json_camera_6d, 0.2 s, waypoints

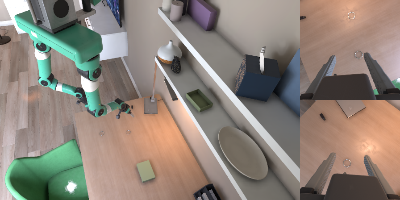R -165 112 1797, 23 36 90, 80 46 -38, 65. L -426 99 1788, 39 63 67, -1 73 -68, 65. Base. Camera 1624, 4 -69 -73
{"right": {"position": [-0.165, 0.112, 1.797], "rotation": [0.552, -0.814, 0.182, 0.802, 0.457, -0.385], "gripper": 0.065}, "left": {"position": [-0.426, 0.099, 1.788], "rotation": [0.920, -0.264, -0.290, -0.007, 0.729, -0.685], "gripper": 0.065}, "base": [0.000, 0.000, 0.000]}

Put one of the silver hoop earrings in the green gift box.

{"right": {"position": [-0.179, 0.123, 1.776], "rotation": [0.554, -0.807, 0.202, 0.802, 0.453, -0.389], "gripper": 0.065}, "left": {"position": [-0.420, 0.114, 1.770], "rotation": [0.915, -0.199, -0.352, -0.106, 0.722, -0.684], "gripper": 0.065}, "base": [0.000, 0.000, 0.000]}
